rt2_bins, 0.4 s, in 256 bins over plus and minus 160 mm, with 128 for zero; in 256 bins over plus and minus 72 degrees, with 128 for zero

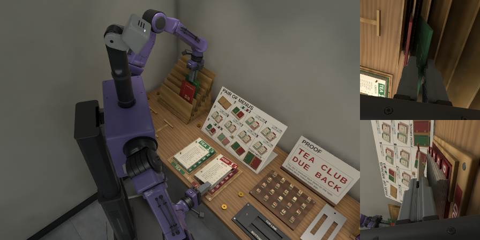R 360 -158 50, 89 46 0, 8 -16 -98, 2. L 445 436 249, -17 -9 -98, 87 45 -19, 13. Base. Camera 67 -757 1177, 17 68 -72, 97 -24 0

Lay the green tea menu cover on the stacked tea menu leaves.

0 128 128 128 128 128 128 220 128 128 128 128 128 128 255 128 128 128
